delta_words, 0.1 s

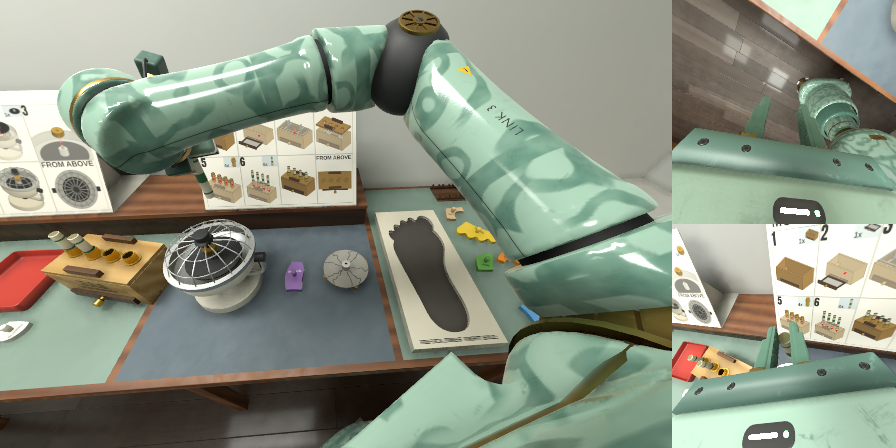R -270 194 385, -34 52 78, 92 1 40, 16. L -462 244 -27, -2 100 -1, 94 2 34, 38. Base. Head -32 45. Camera 504, 0 70 71, 100 0 0

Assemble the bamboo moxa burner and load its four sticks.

R left 2 near 1 tipaway 0 close 16 L left 2 down 1 near 1 tipaway 0 B516550525 E501500
